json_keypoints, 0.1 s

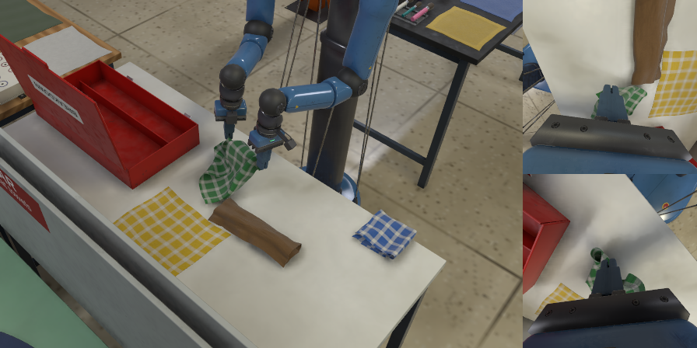R 426 -45 109, 6 -4 -100, -78 62 -7, 2. L 475 144 140, 12 -3 -99, 96 -23 12, 2. Base. Camera 1357 899 1305, -53 -45 -72, -67 74 3
{"right": {"points": [418.7, -40.4, 228.7, 435.0, -52.0, 109.9, 417.6, -38.4, 108.3]}, "left": {"points": [460.5, 146.9, 258.9, 485.3, 141.3, 141.1, 464.3, 146.4, 138.4]}, "base": [0.0, 0.0, 0.000]}

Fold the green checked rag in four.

{"right": {"points": [419.3, -51.3, 251.5, 442.3, -63.0, 133.9, 425.4, -52.7, 131.3]}, "left": {"points": [455.2, 143.0, 276.8, 484.4, 137.7, 160.1, 465.1, 141.7, 156.8]}}
